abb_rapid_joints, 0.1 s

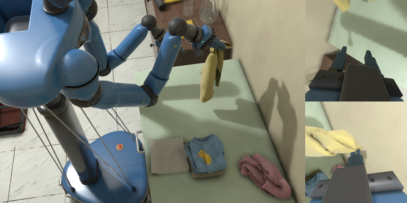R joints -34 38 115 -28 -102 -75, 617 25 1226, 82 0 -57, 57 0 82, 2. L joints 17 -4 134 26 -98 -89, 477 235 989, 57 -28 -77, -82 -20 -54, 51. Torso joints 685. Base. Camera 258 -890 2172, 4 58 -81, 99 -13 -5
T_ROB_R: MoveAbsJ [-34.1,38.2,115.3,-28.1,-102.1,-74.9], vmax, fine, tool0;
T_ROB_R: g_MoveTo 2.0;
T_ROB_L: MoveAbsJ [16.8,-3.6,133.7,25.8,-98.0,-89.0], vmax, fine, tool0;
T_ROB_L: g_MoveTo 51.1;
Set_torso [685.4];
Set_base [0.0,0.0,0.0];

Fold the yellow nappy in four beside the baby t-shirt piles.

T_ROB_R: MoveAbsJ [-34.9,39.4,109.3,-28.4,-96.8,-72.5], vmax, fine, tool0;
T_ROB_R: g_MoveTo 0.0;
T_ROB_L: MoveAbsJ [16.9,-3.5,133.6,25.9,-98.0,-89.1], vmax, fine, tool0;
Set_base [0.2,0.2,0.0];
